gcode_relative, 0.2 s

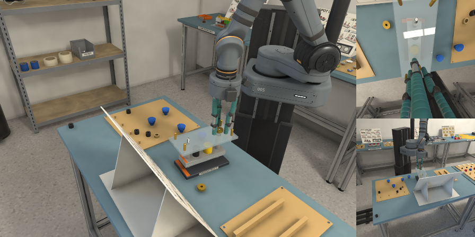R 293 -131 134, 1 0 -100, 2 -100 0, 32. Base. Camera 1089 20 678, -79 -30 -54, -37 93 2

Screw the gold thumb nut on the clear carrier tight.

G91 G1 X0.4 Y-0.3 Z0.1 A-0.4 B0.2 C25.2 S32.5
